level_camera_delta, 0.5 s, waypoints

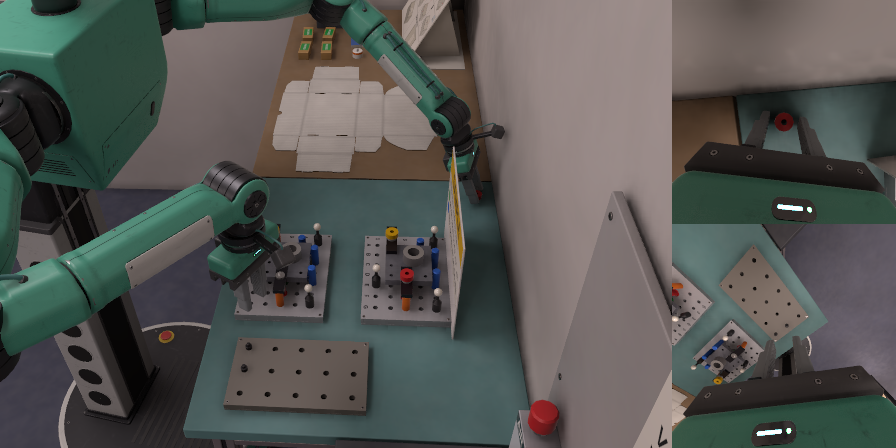R -155 781 721, 0 100 0, -56 0 -83, 26. L 301 1007 1247, 35 93 -13, -33 0 -95, 42. Camera 1886, -2 66 75, 100 3 0

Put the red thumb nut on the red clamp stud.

R500500500 L500500499500500500460
